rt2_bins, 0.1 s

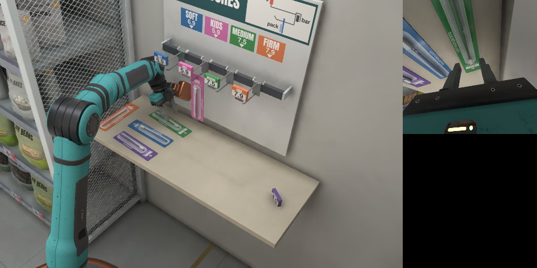R 696 377 58, 18 -32 -93, 97 21 12, 42. Camera -11 -777 1111, 46 61 -65, 82 -58 4

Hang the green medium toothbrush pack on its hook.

0 129 126 122 128 128 128 158
